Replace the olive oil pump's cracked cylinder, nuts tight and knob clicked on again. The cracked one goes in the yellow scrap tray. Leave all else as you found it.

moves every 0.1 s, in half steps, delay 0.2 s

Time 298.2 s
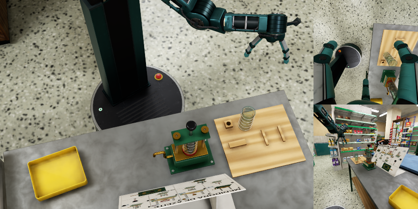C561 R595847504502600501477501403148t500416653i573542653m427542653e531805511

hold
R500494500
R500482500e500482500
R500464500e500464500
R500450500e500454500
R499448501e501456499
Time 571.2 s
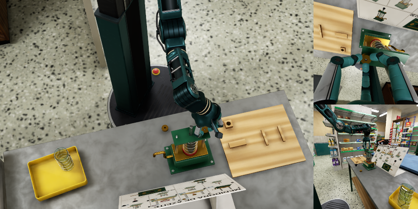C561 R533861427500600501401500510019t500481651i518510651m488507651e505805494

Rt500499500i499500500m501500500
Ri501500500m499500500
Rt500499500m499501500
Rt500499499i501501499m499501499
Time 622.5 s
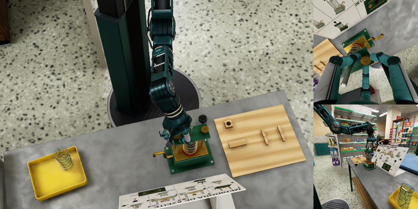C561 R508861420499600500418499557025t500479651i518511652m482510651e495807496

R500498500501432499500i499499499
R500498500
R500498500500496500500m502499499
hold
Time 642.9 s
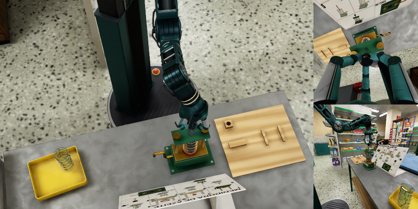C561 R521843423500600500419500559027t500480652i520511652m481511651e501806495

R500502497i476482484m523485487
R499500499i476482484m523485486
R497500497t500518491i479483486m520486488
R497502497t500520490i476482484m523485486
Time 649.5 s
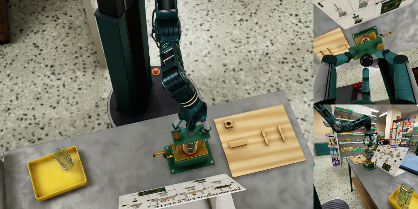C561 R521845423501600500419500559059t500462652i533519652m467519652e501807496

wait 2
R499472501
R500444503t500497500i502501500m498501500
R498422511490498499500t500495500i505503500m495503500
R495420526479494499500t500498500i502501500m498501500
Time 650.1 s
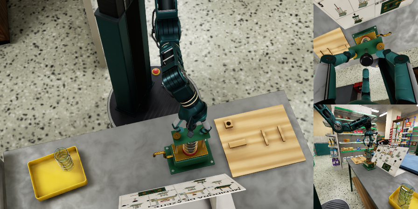C561 R521842423501600500419501559061t500462653i533519652m467519652e501806495

R493434540469492498500t500494500i506503500m494503500
R492456547465492497500t500497500i502501500m498501500
R492470550465492497500t500492500i507504500m493504500
R492474547465492497500t500498500i502501500m498501500
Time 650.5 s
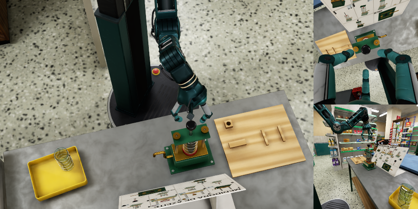C561 R520827428502598483417512555071t500456653i538522652m462522652e500812504

R492474544465490497500t500494500i506503500m494504500
R490476543465490497500t500498500i502501500m498501500
R492476544463492499500t500493500i507504500m493504500
R493476546462492497500t500498500i502501500m498501500
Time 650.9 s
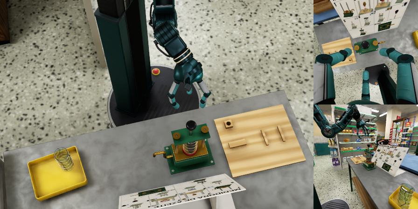C561 R518821437507590458414527544082t500451653i542524652m458525652e497819520

R493474546463490496500t500493500i506504500m494504500
R492476544465492497500t500498500i502501500m498501500
R493480537469494498500t500493500i507504500m493504500
R494486527474494498500t500489500i510506500m490506500
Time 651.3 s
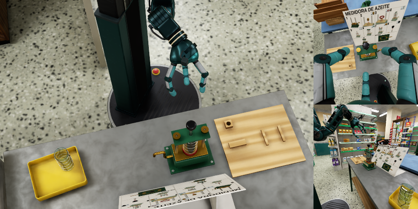C561 R516815446512575435413540529093t500445653i547527653m453527653e496823540

R496492516484496499500t500484500i514508500m486508500
Rt500482500i515509500m485509500
Rt500485500i516509499m484509499
Rt500487500m488507500
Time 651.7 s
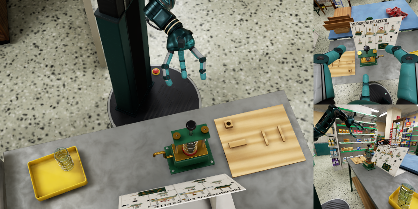C561 R515812451515564425413544520120t500431653i559534653m441534653e497823550

Ri507504500
R500500500m498501500
hold
hold
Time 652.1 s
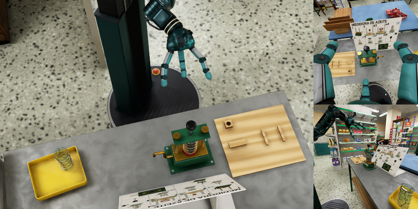C561 R515812451515564425413544520148t500416653i572542652m427542652e497823549

hold
hold
hold
hold
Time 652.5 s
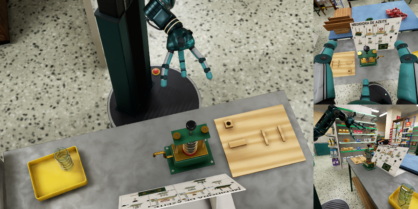C561 R515812451515564425413544520148t500415653i574542653m427542652e497823549

hold
hold
hold
hold
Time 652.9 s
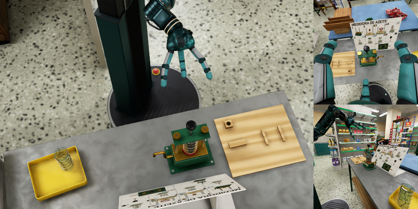C561 R515812451515564425413544520148t500415653i573542653m427542652e497823549

done
